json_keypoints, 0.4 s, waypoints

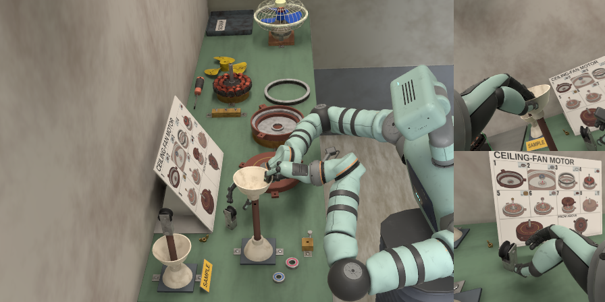R 619 -199 66, 46 49 -74, 73 -69 0, 43, tips 12 12 104, 18 67 106, 4 67 106. L 533 -54 265, 58 -42 -70, -79 -11 -60, 0, tips 13 -35 104, 17 -44 105, 5 -45 105. Base. Camera 680 1096 1224, -3 -80 -60, -99 9 -8
{"right": {"points": [563.3, -257.8, 154.6, 595.8, -177.7, 65.7, 641.7, -220.9, 65.8], "thumb": [12.3, 11.7, 104.4], "index": [18.3, 67.3, 105.5], "middle": [3.8, 67.3, 105.6]}, "left": {"points": [463.8, -3.5, 348.9, 525.5, -55.1, 259.3, 541.4, -53.0, 271.3], "thumb": [12.8, -35.0, 104.0], "index": [17.4, -43.6, 105.4], "middle": [4.7, -45.0, 104.6]}, "base": [0.0, 0.0, 0.000]}

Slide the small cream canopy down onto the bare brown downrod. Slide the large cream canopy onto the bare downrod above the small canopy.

{"right": {"points": [563.2, -257.8, 155.0, 595.6, -177.6, 66.0, 641.6, -220.9, 66.2], "thumb": [12.3, 11.8, 104.4], "index": [18.3, 67.5, 105.5]}, "left": {"points": [464.7, -3.9, 358.9, 527.3, -54.9, 269.6, 543.1, -52.9, 281.7], "thumb": [16.3, -64.9, 87.1], "index": [15.6, -21.9, 92.6], "middle": [4.5, -35.5, 99.4]}}
